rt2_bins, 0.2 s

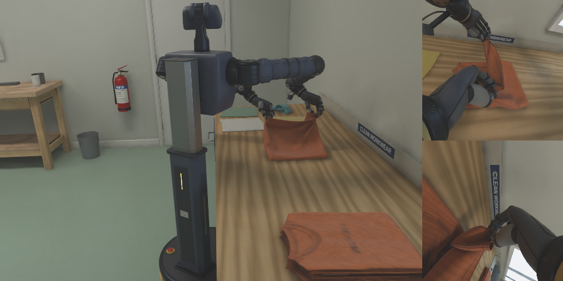R 496 -401 965, -63 -39 -67, 62 -78 -13, 0, tips 17 44 121, 20 60 125, 4 59 124, -12 54 122, -28 56 109. L 356 -189 965, -59 -43 -68, -65 75 9, 0, tips 16 -44 121, 21 -58 125, 5 -56 123, -12 -53 122, -28 -56 110. Base. Camera -1282 -903 1490, 79 52 -34, 54 -84 -4

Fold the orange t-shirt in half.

0 130 130 126 128 131 127 255 128 128 128 128 128 128 128 128 128 128 128 128 128 128 128 129 129 126 128 130 128 255 128 128 128 128 128 128 128 128 128 128 128 128 128 128 128 128 128 128
